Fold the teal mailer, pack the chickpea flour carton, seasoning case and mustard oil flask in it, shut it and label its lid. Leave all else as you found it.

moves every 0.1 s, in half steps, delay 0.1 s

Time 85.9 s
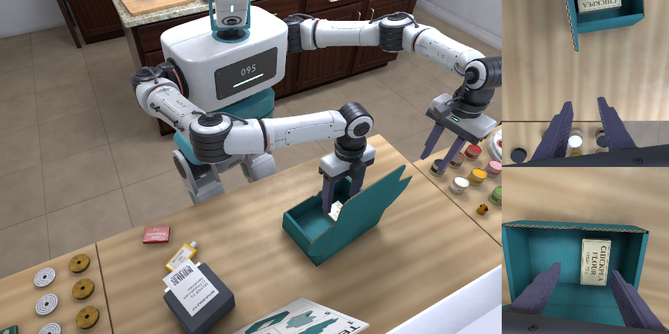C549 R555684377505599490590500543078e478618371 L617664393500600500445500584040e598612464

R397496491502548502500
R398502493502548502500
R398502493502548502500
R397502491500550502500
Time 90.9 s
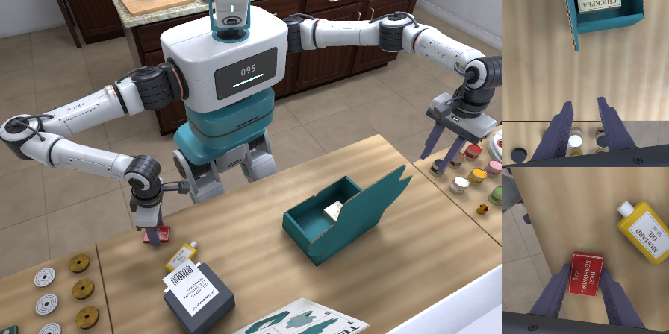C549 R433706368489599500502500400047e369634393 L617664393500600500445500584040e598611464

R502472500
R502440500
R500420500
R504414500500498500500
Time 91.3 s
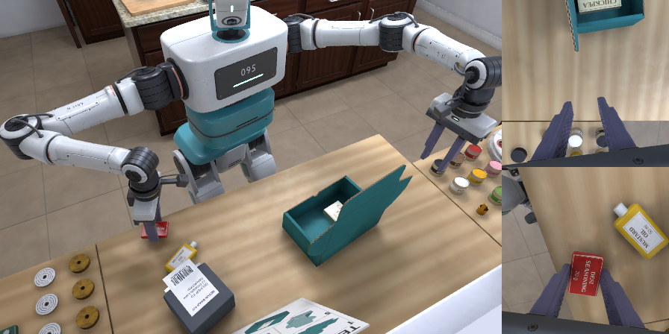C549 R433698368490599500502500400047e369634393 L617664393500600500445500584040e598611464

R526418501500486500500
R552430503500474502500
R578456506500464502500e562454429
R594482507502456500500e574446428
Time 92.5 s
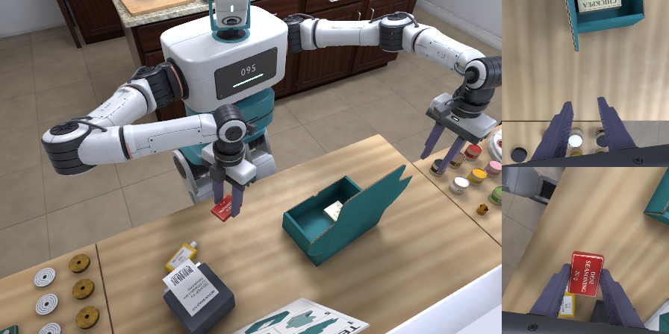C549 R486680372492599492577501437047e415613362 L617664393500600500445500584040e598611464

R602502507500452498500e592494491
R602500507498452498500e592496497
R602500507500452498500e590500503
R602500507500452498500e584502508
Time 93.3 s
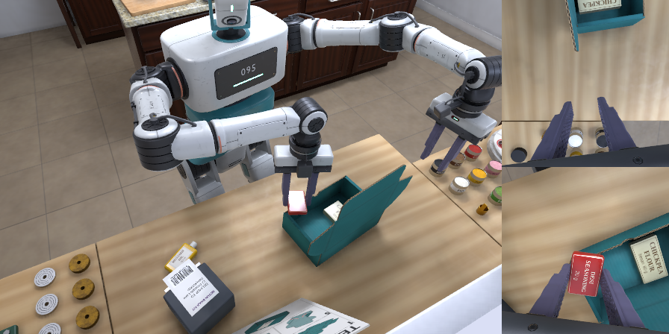C549 R531680375499599490600501505047e456612362 L617664393500600500445500584040e598611464

R602500505500452498500
R602500505498452496500
R600502505498454496500
R590506505500458498500
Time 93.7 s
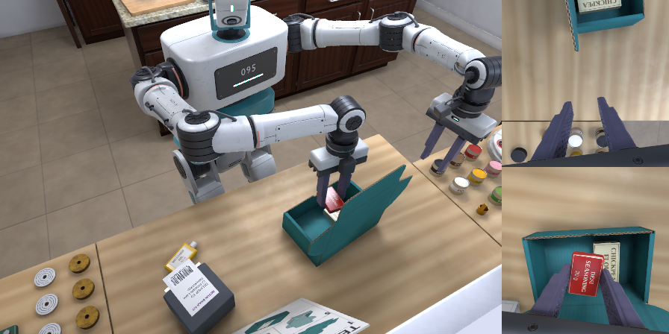C549 R553680377504599491591500541047e474615370 L617664393500600500445500584040e598611464

R556506503500474498500
R520502499498490498500
hold
hold
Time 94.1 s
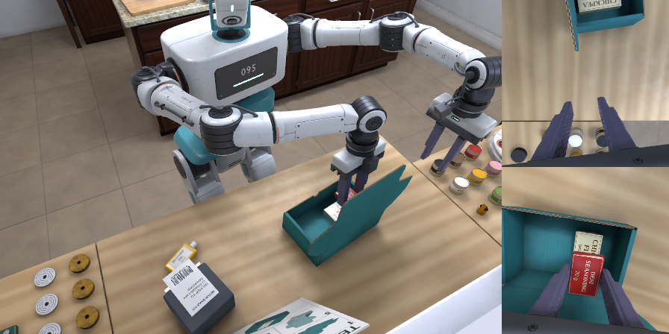C549 R563681378506599491583500555047e485617377 L617664393500600500445500584040e598611464

hold
hold
R500536496500502500500
R500570496
R500582498
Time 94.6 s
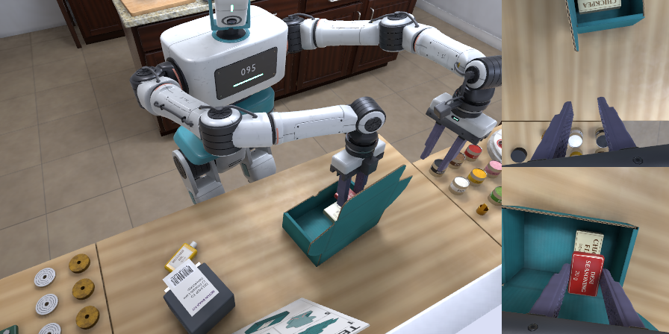C549 R563684377506599491584500555047e484618376 L617664393500600500445500584040e598611464

R500572498
R498554500 L500500500
R500532500
R500514500
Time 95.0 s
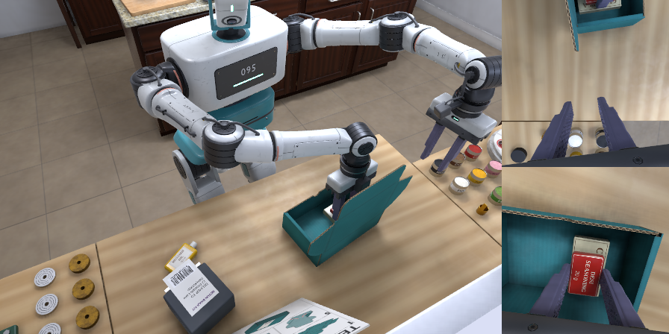C549 R563700377506599491584500555047e485626375 L617664393500600500445500584040e598611464

R500504502
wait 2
R500502500
hold
R500502500502500500515
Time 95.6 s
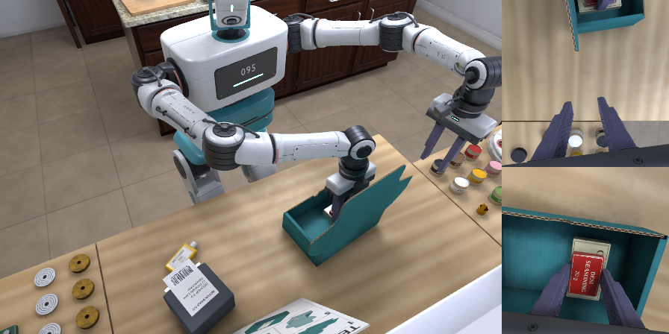C549 R563701377506599491584500555047e485627375 L617664393500600500445500584040e598611464

hold
hold
hold
hold
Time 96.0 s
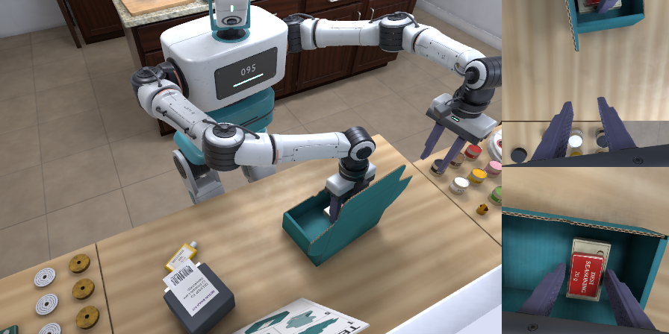C549 R563702377506599492584500555062e485628375 L617664393500600500445500584040e598611464

hold
R500476500
R500434498500502500500
R482412495500506500500
R451422488500514500500
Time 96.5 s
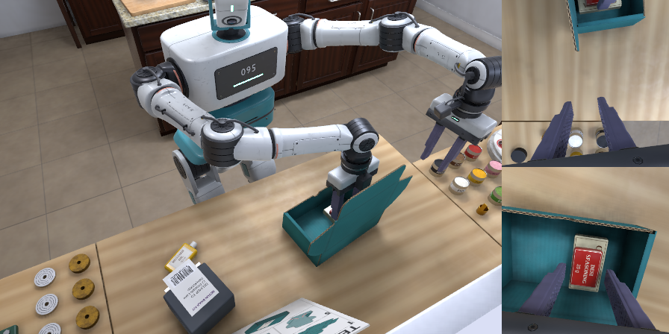C549 R563692377506599492584499554062e484624375 L617664393500600500445500584040e598611464

R425448482500522502500
R409474479500526502500e424472458
R401492477500530502500e414480458
R397500477500530500500
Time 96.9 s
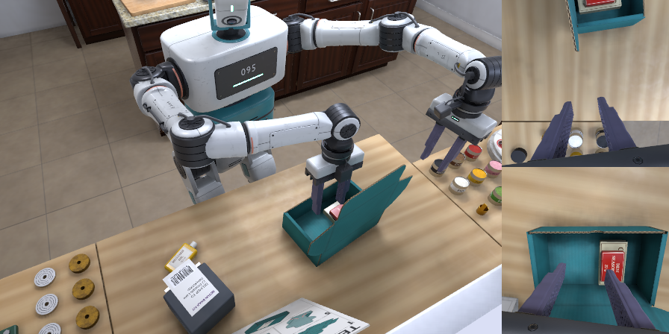C549 R546683373505599490592500539062e471616368 L617664393500600500445500584040e598611464

R397502477500530502500
R397502475502530502500
R397502475502530502500
R397502477500530502500
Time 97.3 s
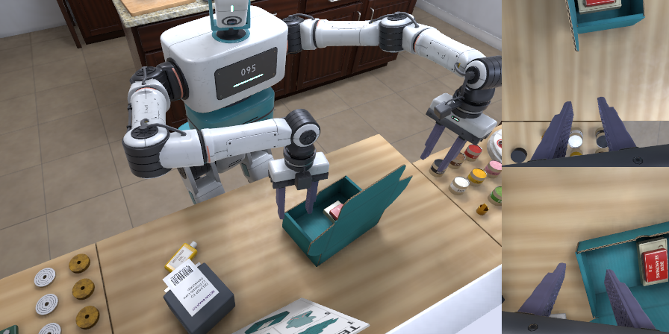C549 R524682368503599490598499517062e451615360 L617664393500600500445500584040e598611464

R399502477500530502500
R399502475502530502500e404502499
R397500475502530502500e404500507
R399500477500530502500
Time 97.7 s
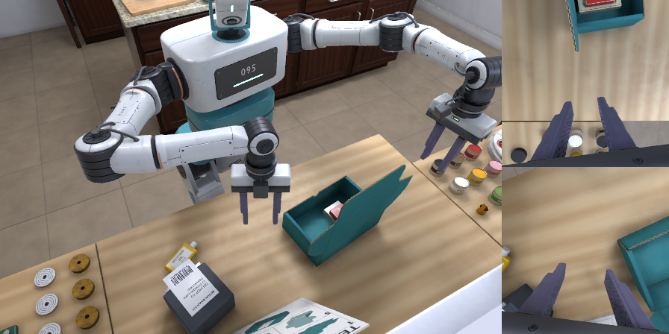C549 R501683363500599490600499495062e429615359 L617664393500600500445500584040e598611464

R399500479500530502500
R399500477500530502500
R399500475500530502500
R401500475500530502500
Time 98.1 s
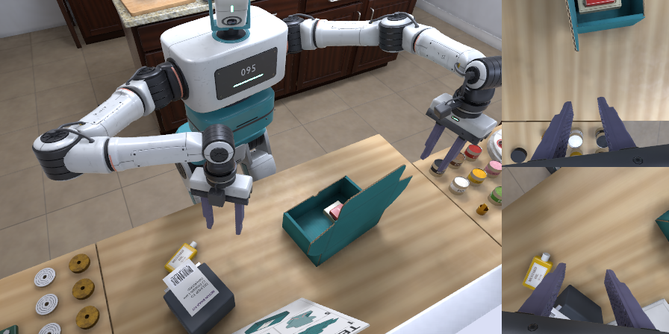C549 R479683358498599490596499472062e408618363 L617664393500600500445500584040e598612464

R399502477500530502500
R399506477500530502500
R415526480500526502500
R439556485500518502500
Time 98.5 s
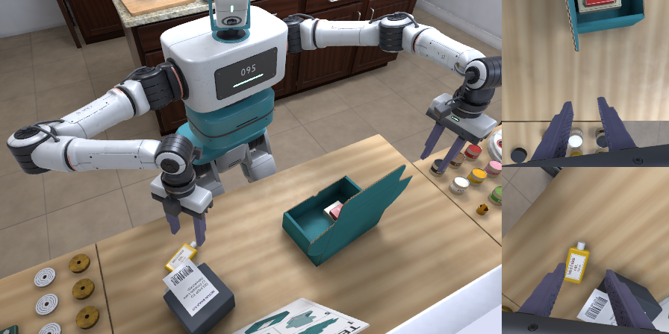C549 R457684353496599491587499451062e389624372 L617664393500600500445500584040e598611464

R466558492500510502500
R488530497
hold
hold
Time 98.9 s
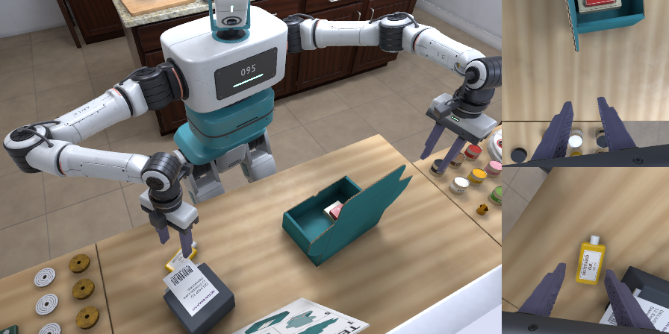C549 R451693351494599491584500446062e382628377 L617664393500600500445500584040e598611464

R500500500
R500500500500500500509
hold
hold
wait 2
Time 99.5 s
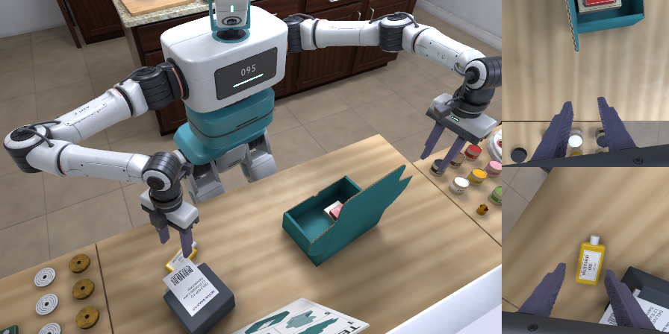C549 R451693351494599491584500446067e382628377 L617664393500600500445500584040e598611464

hold
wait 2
R502512498
R508532496500504500500
R510546494e510498492
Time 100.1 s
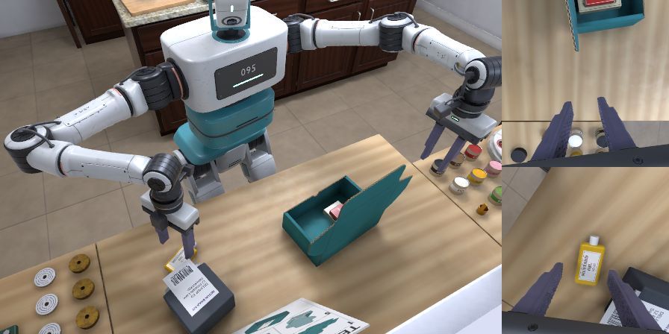C549 R451695351494599491584500445071e382628377 L617664393500600500445500584040e598611464

R506550492500502498500
R502544494500502498500
R498534498
R500520498
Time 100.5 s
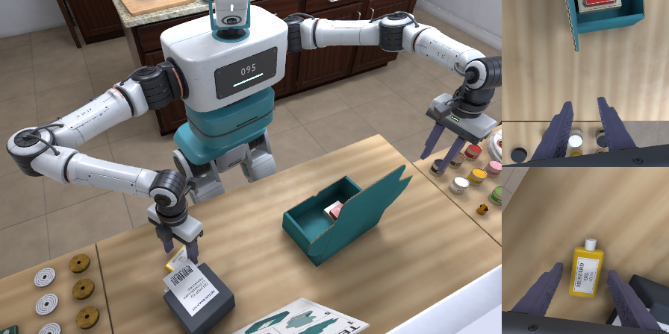C549 R452705350494599492582500443071e384629376 L617664393500600500445500584040e598611464

R500508500
R500502500
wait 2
R500500500500500500470
hold
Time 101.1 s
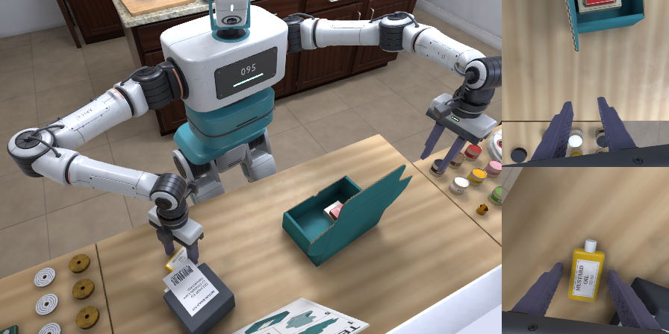C549 R452707350494599492582500443071e384629375 L617664393500600500445500584040e598611464

hold
hold
hold
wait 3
R500472500
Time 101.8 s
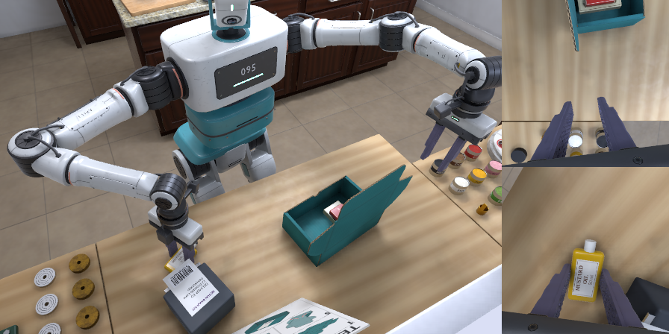C549 R452707350494599492582500443045e384629375 L617664393500600500445500584040e598611464

R500442500
R500420500
R504412500500498502500
R524418505500492502500
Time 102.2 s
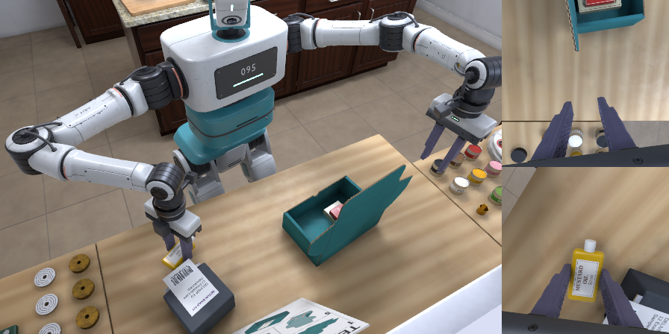C549 R452696350495599491582499443045e383628376 L617664393500600500445500584040e598611464

R551430509500482500500e541468472
R577456512500472500500e562464461
R593480513500466500500e576470456
R599494517500464500500e580472460
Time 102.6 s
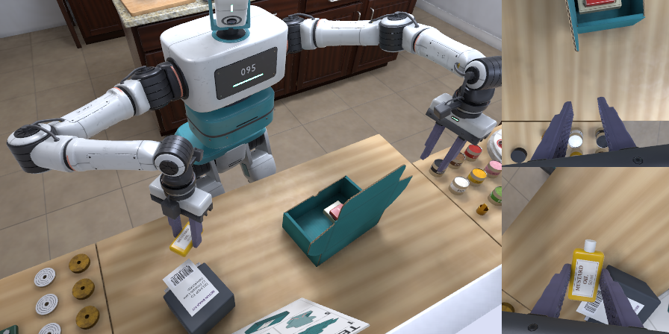C549 R462681351495599491589500454045e392622370 L617664393500600500445500584040e598611464

R599500517500464498500
R601500517500464498500
R601500517500464498500
R601500517500464500500
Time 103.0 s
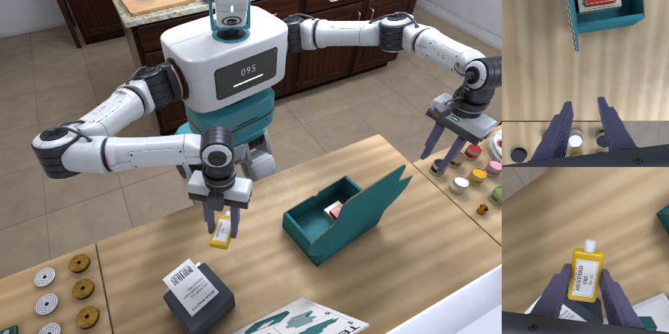C549 R484680355498599490598500480045e410617362 L617664393500600500445500584040e598611464

R601500517500464498500
R601500517500464498500
R599500515500464498500e588488500
R601500517500464498500e590490505
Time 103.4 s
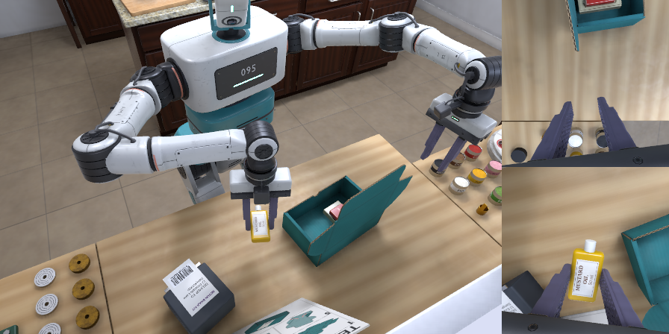C549 R506680359500599490600501508045e431615359 L617664393500600500445500584040e598611464

R601498517498464498500
R599500517498464498500
R601500515500464498500
R599504515500464498500
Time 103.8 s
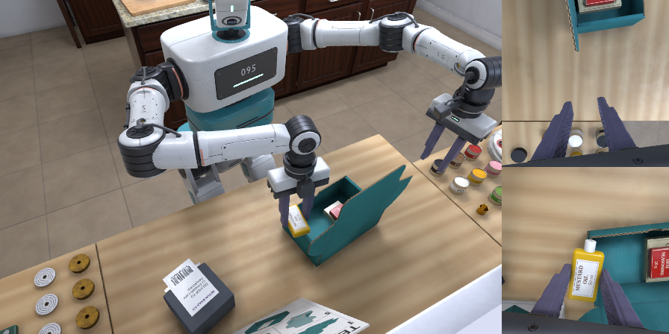C549 R528680362503599490594501535045e451614361 L617664393500600500445500584040e598611464

R589506516500468498500
R555504509500480498500
hold
hold
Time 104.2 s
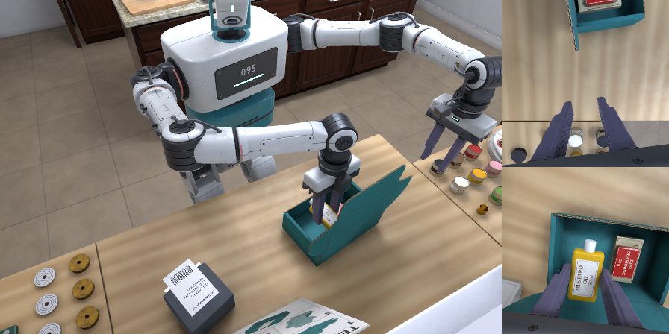C549 R546682365505600492584500555045e467616366 L617664393500600500445500584040e598611464

hold
R500500500
hold
R500516498
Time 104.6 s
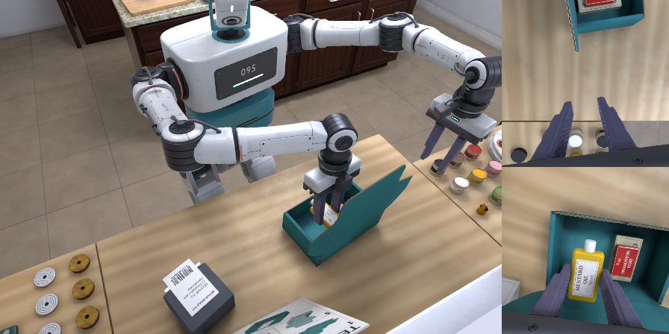C549 R546681365506599492584499555045e467616366 L617664393500600500445500584040e598611464

R500546498498500500500
R500568498
R500574498
R500568500
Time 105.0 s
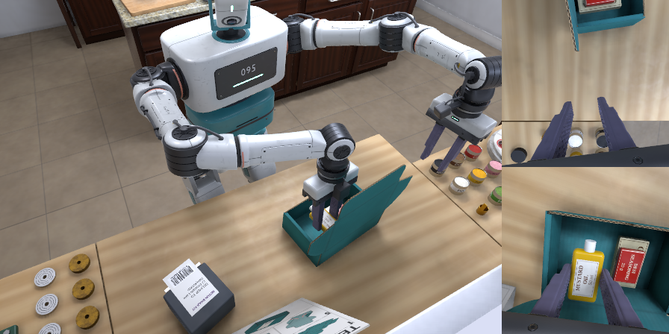C549 R546690365506599491584500555045e467620365 L617664393500600500445500584040e598611464

R500560500
R500548500
R500534500
R498518500
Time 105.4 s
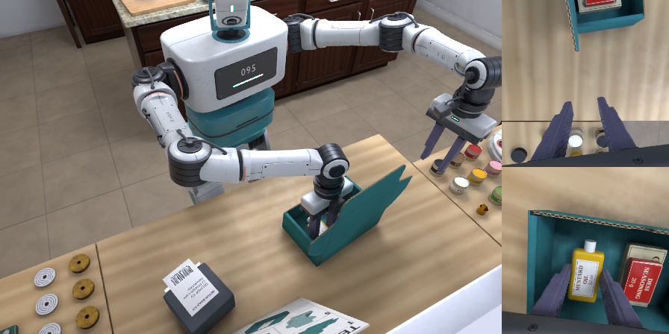C549 R546703365506599491584500555045e468627364 L617664393500600500445500584040e598611464

R500506500
R500500500
hold
hold
R500500500500500502522
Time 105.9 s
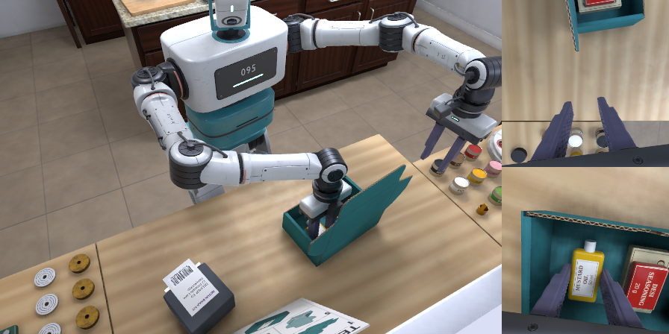C549 R546706365506599491584500555045e468628364 L617664393500600500445500584040e598611464

hold
hold
hold
hold
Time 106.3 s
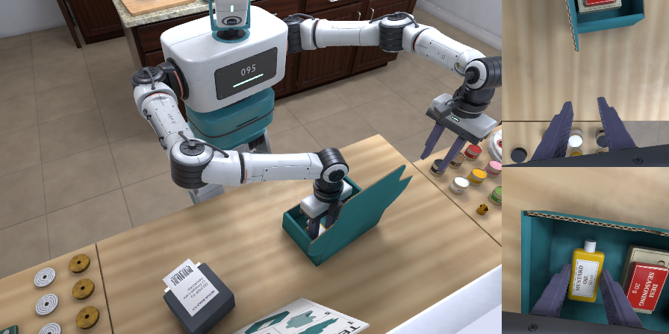C549 R546706365505599491584501555051e468628365 L617664393500600500445500584040e598611464

hold
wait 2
R500476500 L498498498
R500434500 L494498494
R492406496500506500500 L490498493
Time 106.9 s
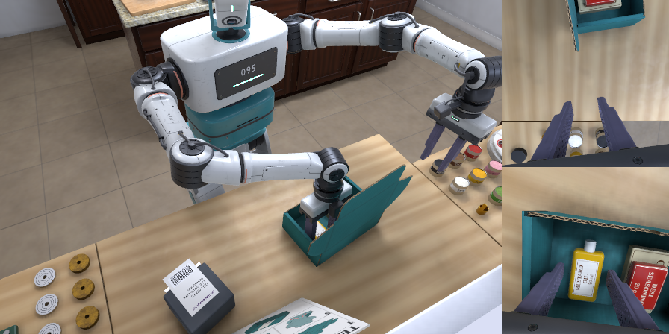C549 R546704365505599491584501555067e468628365 L617664393500600500445500584040e598611464

R476402491500516500500 L488498493
R451424480502530500500e455454488 L488498493
R426458470504546498500 L488498493
R408484463506556500500 L488498493
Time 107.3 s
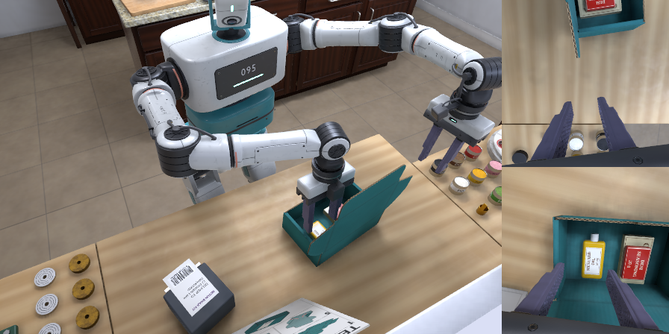C549 R541685363505599491590500544067e462617363 L614664391500600500445500584040e597611463

R402496461506560500500 L488498491
R404498461504560500500 L490498493
R404500461504560500500 L490498493
R418494458506562500500 L488500493
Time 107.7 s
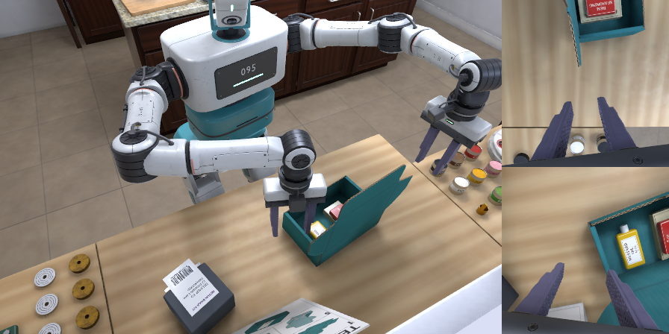C549 R520682354502600492600498502067e443616359 L612663389500600500445500584040e597611461

R437484451506562500500 L488500493
R469468443504560502500e484482505 L490500493
R501454438504560502500 L490500493
R527442435504560500500 L490500493
